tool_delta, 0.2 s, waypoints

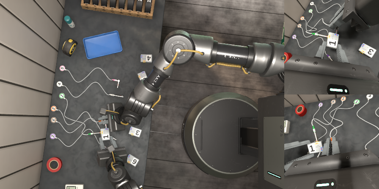R -163 1303 -6, -65 74 -15, -13 8 99, 6. L -145 1301 -87, -32 72 61, 94 33 11, 34. Base. Camera 1372, 0 100 8, 100 0 0

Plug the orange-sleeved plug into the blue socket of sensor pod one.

R502500499500500500494 L502500500500501500466 B500500500
